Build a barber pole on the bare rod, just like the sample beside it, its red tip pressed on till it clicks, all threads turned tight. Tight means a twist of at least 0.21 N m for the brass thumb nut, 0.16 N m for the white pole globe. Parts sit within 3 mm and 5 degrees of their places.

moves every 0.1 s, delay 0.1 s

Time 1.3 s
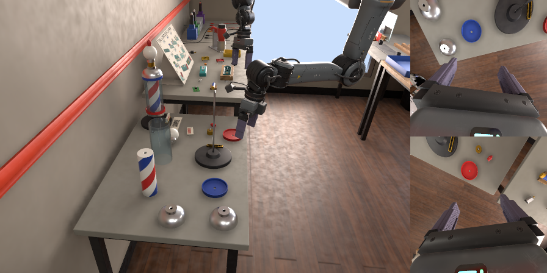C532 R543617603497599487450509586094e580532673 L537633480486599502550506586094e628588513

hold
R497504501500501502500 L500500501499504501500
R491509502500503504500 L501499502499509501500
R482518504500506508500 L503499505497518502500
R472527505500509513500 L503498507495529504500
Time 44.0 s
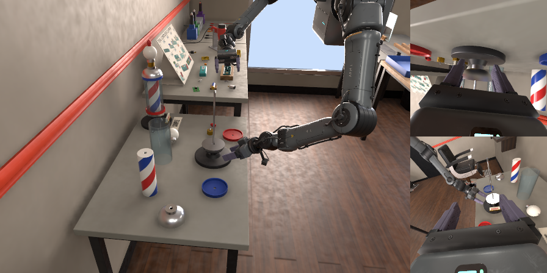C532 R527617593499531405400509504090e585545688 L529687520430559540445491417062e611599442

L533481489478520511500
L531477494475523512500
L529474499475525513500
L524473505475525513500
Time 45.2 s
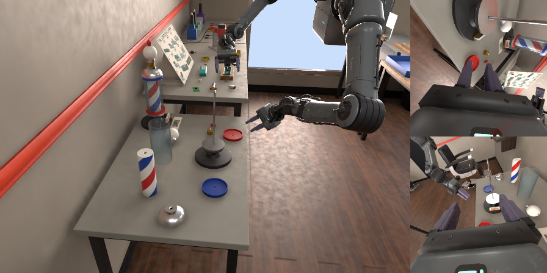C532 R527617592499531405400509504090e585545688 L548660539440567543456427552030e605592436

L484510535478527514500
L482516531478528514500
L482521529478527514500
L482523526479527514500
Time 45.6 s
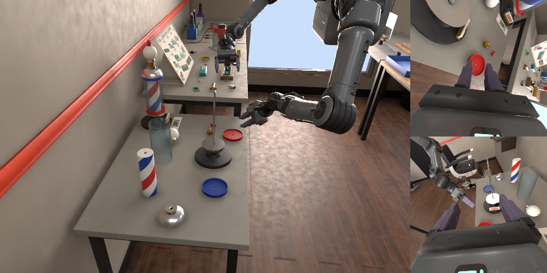C532 R527617592499531405400509504090e585545688 L540667554443569544499446584030e592598448

L483525522480527513500
L483527518480527513500
L484528517481526513500
L486527515483523512500
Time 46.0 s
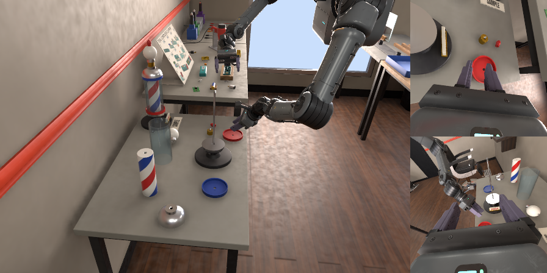C532 R527617592499531405400509504090e585545688 L533679563447572545544478587030e580599459

L488524512486520510500
L491519508490515507500
L494513505494509504500
L498507502496505502500
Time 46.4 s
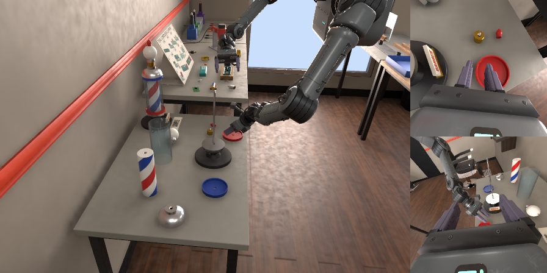C532 R527617593499531405400509504090e585545688 L528687567449573545564498576030e574600467

L499503501
hold
L500500500500500500500
hold
hold
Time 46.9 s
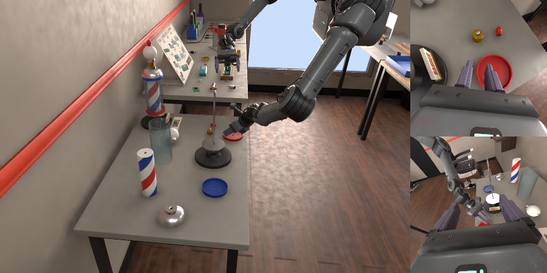C532 R527617593499531405400509504090e585545688 L528688567449573545566500575030e574599468

L499504501
L497508502
L497512503
L496514504
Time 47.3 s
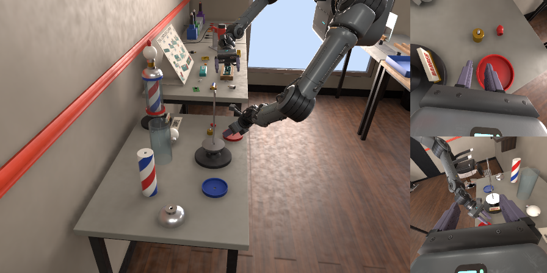C532 R527617593499531405400509504090e585545688 L527691568449573545566500575030e574601471

L497512503
L498507502
L499503500
hold
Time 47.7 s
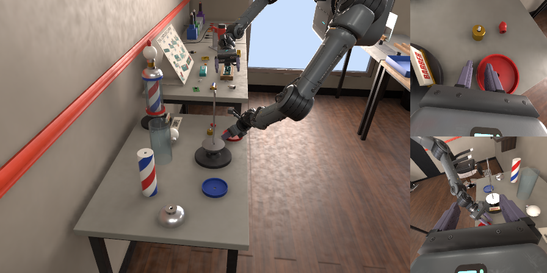C532 R527617593499531405400509504090e585545688 L526695569449573545566500575030e574602474

hold
L500500501500500500470
hold
hold
hold
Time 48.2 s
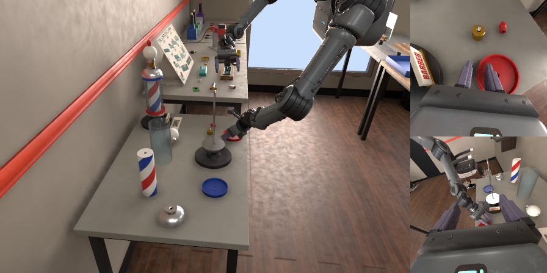C532 R527617593499531405400509504090e585545688 L526695569449573545566500575030e574602474

hold
hold
hold
hold
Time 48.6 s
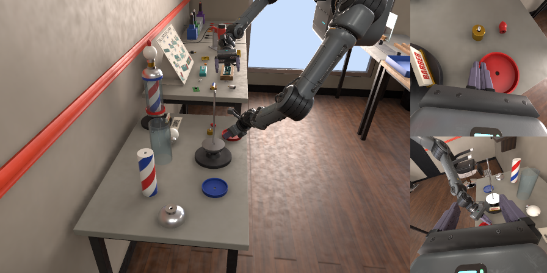C532 R527617593499531405400509504090e585545688 L526695569449573545566500575003e574602474

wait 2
L500496500
L499490499
L498479498
L497469496500499500500
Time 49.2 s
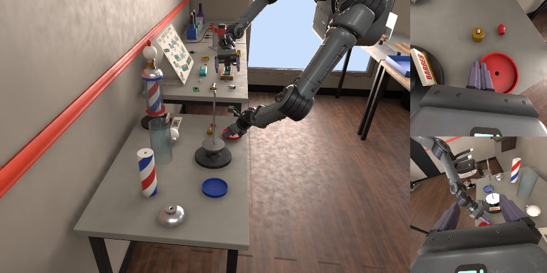C532 R527617593499531405400509504090e585545688 L526690568449573545566500575003e573600471

L494460494500497500500
L492454492500496500500
L492452491500497500500
L492452490500497500500
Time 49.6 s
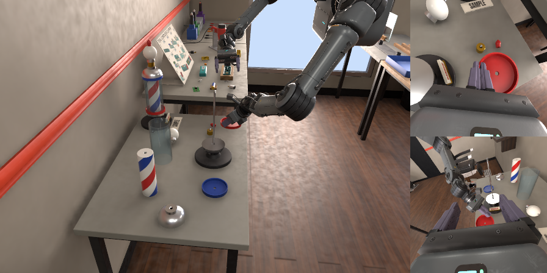C532 R527617593499531405400509504090e585545688 L523671565447573542562500578003e571594461

L491451489500496500500
L491451489500496499500
L490451488500496499500
L490452487500496500500
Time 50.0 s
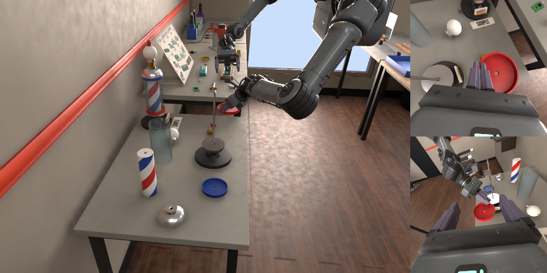C532 R527617593499531405400509504090e585545688 L519648560445574539558500582003e569588453

L490453486500496500500
L490453485500496500500
L490454484500496500500
L490456482500496499500
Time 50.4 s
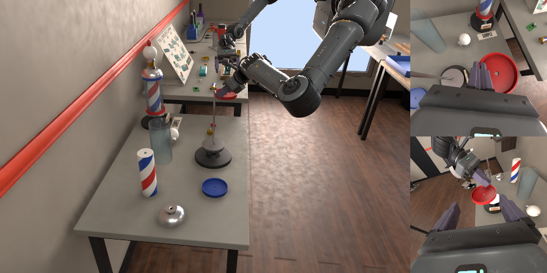C532 R527617593499531405400509504090e585545688 L515627553442573536553500585003e568584449

L489458479500496499500
L488460477500496500500
L488463473500495500500e482474494
L487467470500495499500e481459483
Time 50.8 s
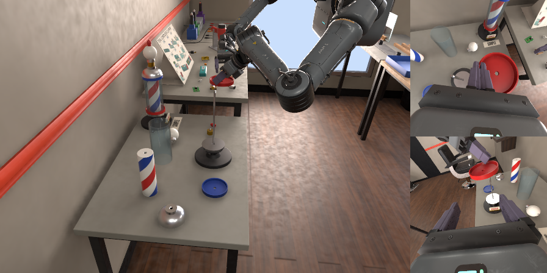C532 R527617593499531405400509504090e585545688 L510609543440573532547500588003e563577448

L486477465500496499500e494459474
L488488463500496499500e510473470
L491501466500497500500
L492510471500497500500
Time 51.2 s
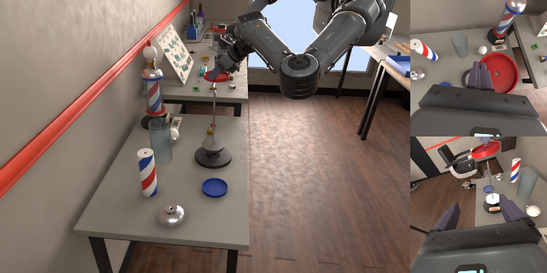C532 R527617592499531405400509504090e585545688 L505603527438573529542500591003e565565436

L494513478
L497511486500498500500
L499507493
L499503498
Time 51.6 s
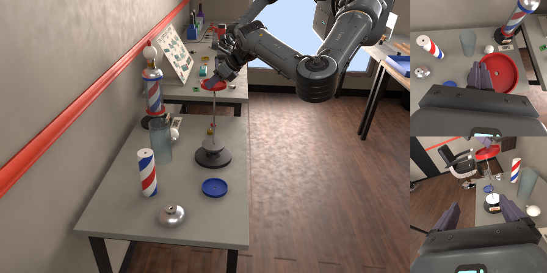C532 R527617593499531405400509504090e585545688 L503608520438573527539500592003e572564430

L500501499
hold
L500500500
hold
hold
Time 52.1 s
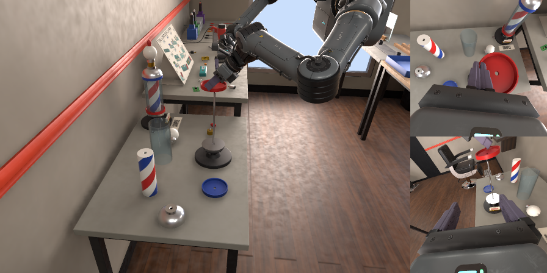C532 R527617593499531405400509504090e585545688 L503608520438573527539500592003e572564430

L502502499502499500500
L503504498503498500500
L504506498502498499500
L503506498502497499500
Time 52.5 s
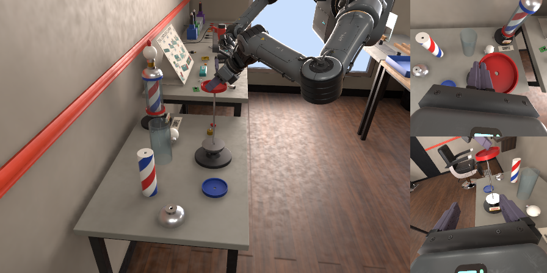C532 R527617592499531405400509504090e585545688 L504610519437573527537497593003e574564429

L502505499
L501504499
L500505500
L500506500
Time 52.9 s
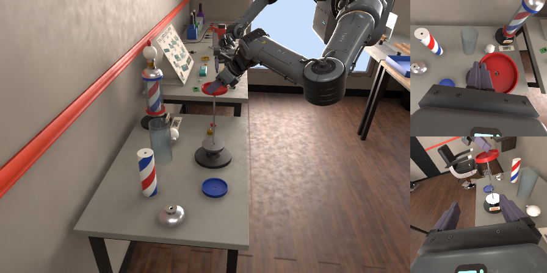C532 R527617593499531405400509504090e585545688 L505612519437573527535496593003e576565428

L500506501
L500504500
L500502500
hold
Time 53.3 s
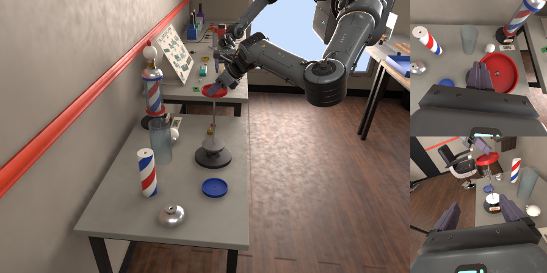C532 R527617593499531405400509504090e585545688 L505614519437573527536496593003e576566428

hold
hold
L500508500
L500519500
L500533500
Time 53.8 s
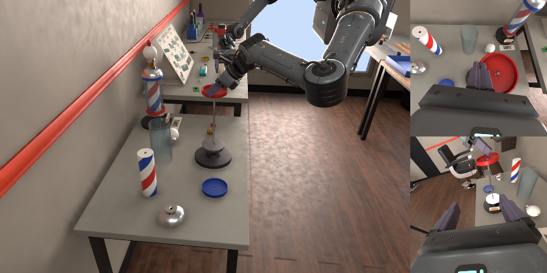C532 R527617593499531405400509504090e585545688 L505617519437573527536496593003e578567428

L500543500
L500547500
L501547499
L501547499
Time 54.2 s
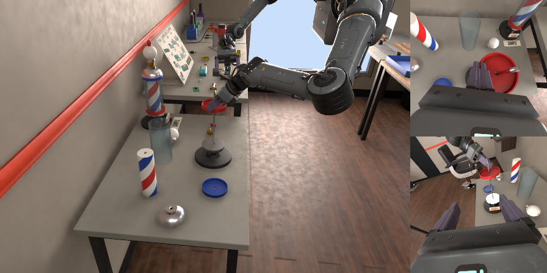C532 R527617593499531405400509504090e585545688 L505635519437573527535496593003e582574429

L500548500
L500549500
L500549500
L500546500
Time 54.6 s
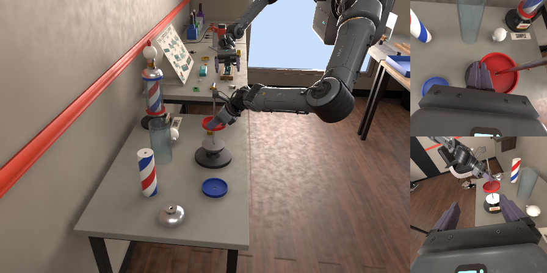C532 R527617593499531405400509504090e585545688 L505657519437573527536496593003e584583435

L501542499
L501532500
L500522500
L500513499
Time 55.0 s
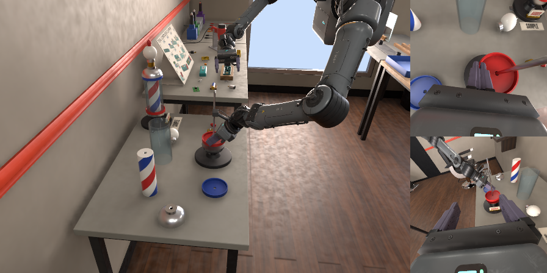C532 R527617593499531405400509504090e585545688 L505674519437573527536496593003e585589440

L500507500500500500519
L500503500
hold
hold
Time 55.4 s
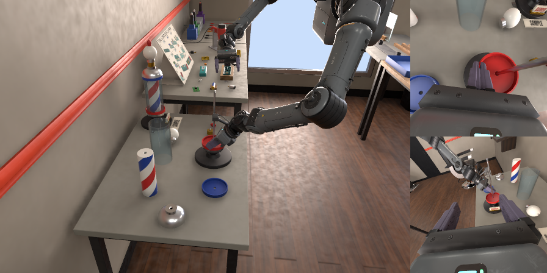C532 R527617593499531405400509504090e585545688 L505676519437573527535496593003e585589441

hold
hold
hold
hold
L500495500
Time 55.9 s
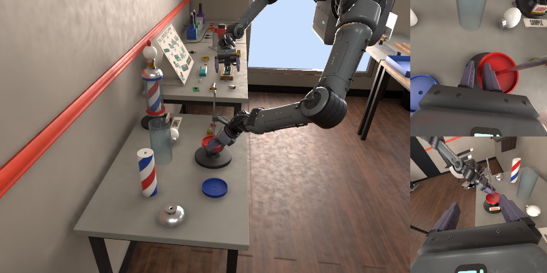C532 R527617593499531405400509504090e585545688 L505676519437573527535496593022e585589441

L500489499500500500540
L497481495500499500540
L493476490500497501540
L487474480500493502540
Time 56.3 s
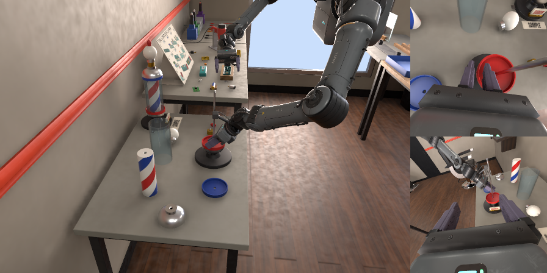C532 R527617593499531405400509504090e585545688 L504670518436573526534496594033e585586438

L481477472499491502540
L475480465499490502531
L470483463499490503500
L466487462499490503500
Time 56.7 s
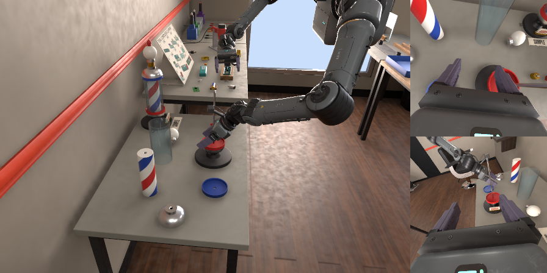C532 R527617593499531405400509504090e585545688 L495660504431571516521498598086e585581433

L465490463500490503500
L464491465500490504500
L463493466499490504500
L462497469499491503500
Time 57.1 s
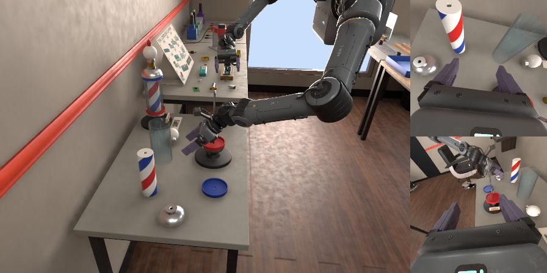C532 R527617593499531405400509504090e585545688 L479656488426567505506500600086e582580434

L462499473500492503500
L466501479500493503500
L471502483500493503500
L477502488500495503500
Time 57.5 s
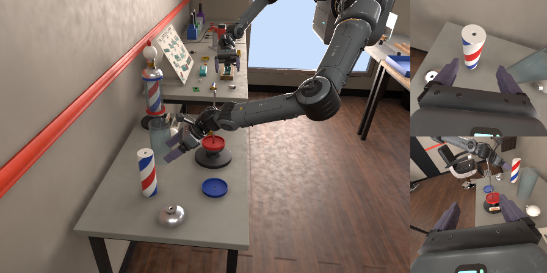C532 R527617593499531405400509504090e585545688 L463656477423564495494500600086e576582440

L483502492499496502500
L490502496
L496501498500499501500
hold
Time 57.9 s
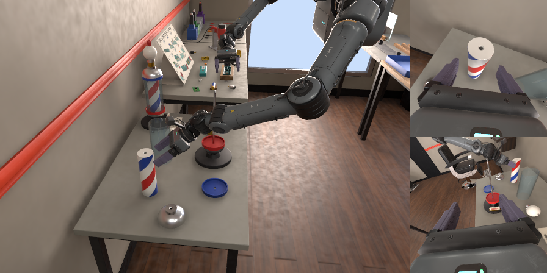C532 R527617593499531405400509504090e585545688 L456657474422562491489500599086e573583443

hold
hold
L496501500
L491503498
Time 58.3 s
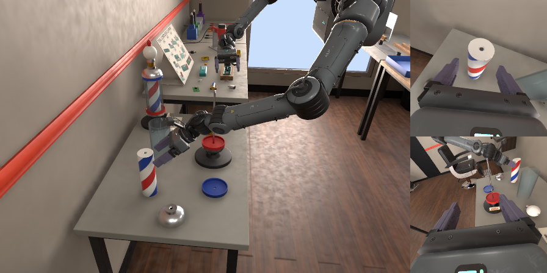C532 R527617593499531405400509504090e585545688 L456657473421561491489500599086e573583444

L485504498
L480506497500500499500
L479506498
L482505498
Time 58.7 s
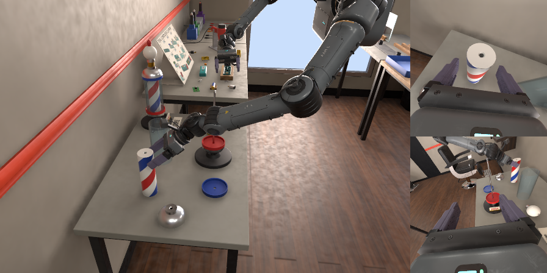C532 R527617593499531405400509504090e585545688 L449659472422562491489500599086e567584450

L489504499
L494502499
L497500499
hold
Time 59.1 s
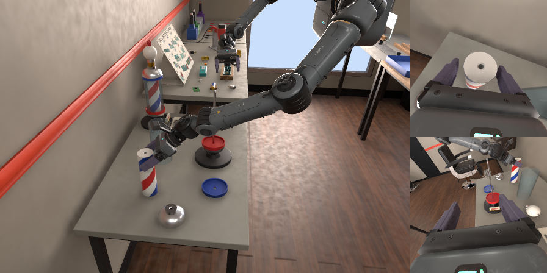C532 R527617593499531405400509504090e585545688 L444660472422562491489500599086e564584454

hold
L500501500500500500460
L500501500500500500460
L500500500500500500460
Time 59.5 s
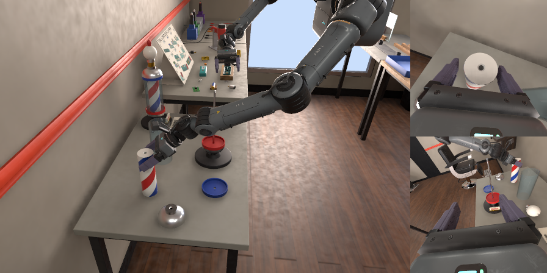C532 R527617593499531405400509504090e585545688 L444661472422562491489500599086e564584454

hold
hold
L500500500500500500460
L500500500500500500460
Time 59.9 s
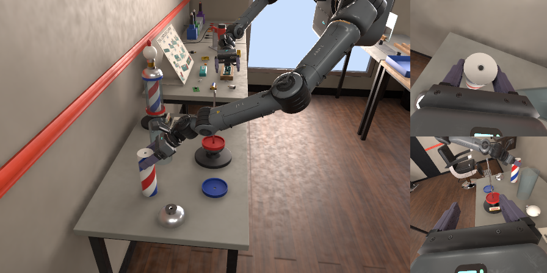C532 R527617593499531405400509504090e585545688 L444660472422562491489500599060e564584454

L500500500500500500490
L500500500500500500490
L500500500500500500490
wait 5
L500496500
L500490501
L502480502500501500500
L505471505500504500500
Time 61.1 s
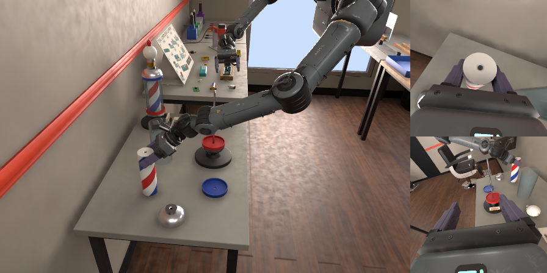C532 R527617593499531405400509504090e585545688 L444658472422562491489500599060e565583451

L510463510500507499500
L514458515500509498500
L516456517500510498500
L518456519500511498500
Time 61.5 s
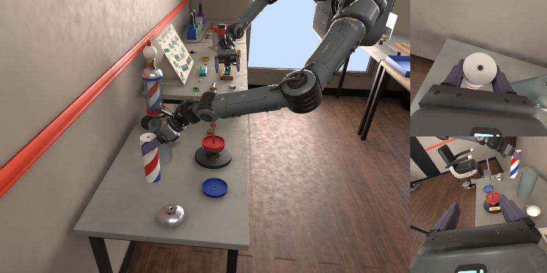C532 R527617593499531405400509504090e585545688 L450641477423563500500500600060e569575439

L519456520500511498500
L520456520500511499500
L520456521500511499500
L521458522500511499500
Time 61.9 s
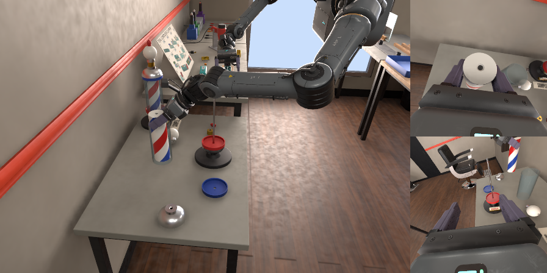C532 R527617593499531405400509504090e585545688 L458621486425565512516501599060e573567431

L522458523501511499500
L523457523501511499500
L524459523500511499500
L524461524500511500500
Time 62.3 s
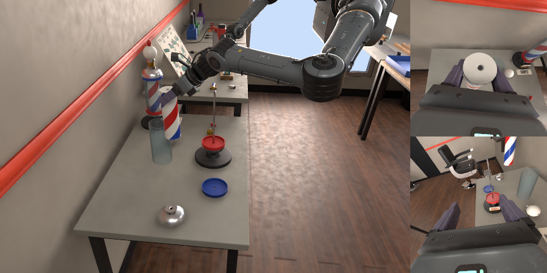C532 R527617593499531405400509504090e585545688 L469603496429566524532500595060e574560427

L525461525501511500500
L526461526501511500500
L527463527501511500500
L528464528501511501500
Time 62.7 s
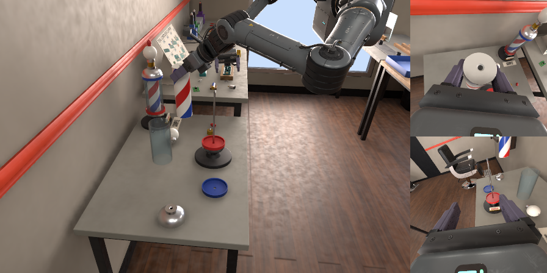C532 R527617593499531405400509504090e585545688 L480586506434566536547500588060e573554425

L530466529501511501500
L532469531501511501500
L533476532501511501500
L532484532502511501500
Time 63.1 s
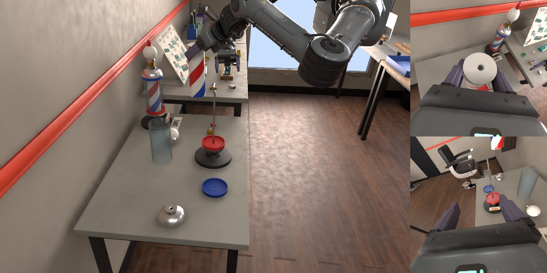C532 R527617593499531405400509504090e585545688 L494572519439564547561500579060e570551426

L529495528502510501500
L525504524501509501500
L518509517501506501500
L510509510501504500500
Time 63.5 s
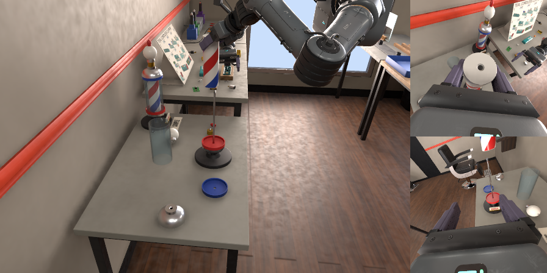C532 R527617593499531405400509504090e585545688 L506571531445562556571500570060e569553427

L505506504
L502503501500501500500
hold
hold
